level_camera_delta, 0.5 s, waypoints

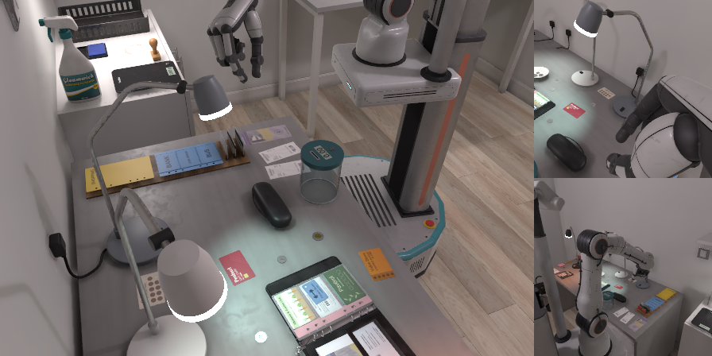R -47 512 978, 24 91 -34, -73 -6 -68, 7, tips 22 46 177, 22 87 178, 9 62 105, -14 57 94, -30 55 85. Base. Camera 809, 0 66 75, 100 1 0

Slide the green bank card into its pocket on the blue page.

R440656593452541477500t500500500i500501500m500500500l500500500 B500500500
